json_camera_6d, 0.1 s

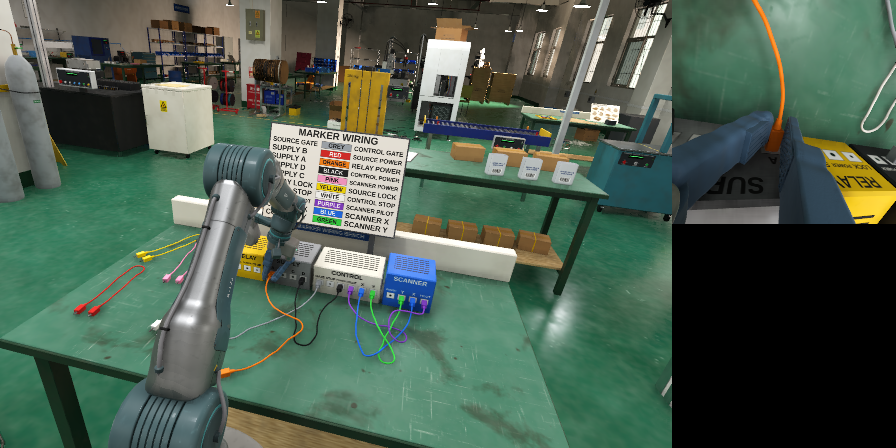R -210 157 1150, -31 84 44, -93 -37 5, 14. Base. Camera 1481, 8 -91 -41
{"arm": {"position": [-0.210, 0.157, 1.150], "rotation": [-0.209, 0.393, -0.895, -0.926, -0.374, 0.052], "gripper": 0.014}, "base": [0.000, 0.000, 0.000]}

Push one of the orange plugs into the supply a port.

{"arm": {"position": [-0.210, 0.156, 1.152], "rotation": [-0.209, 0.392, -0.896, -0.926, -0.374, 0.052], "gripper": 0.024}, "base": [0.000, 0.000, 0.000]}
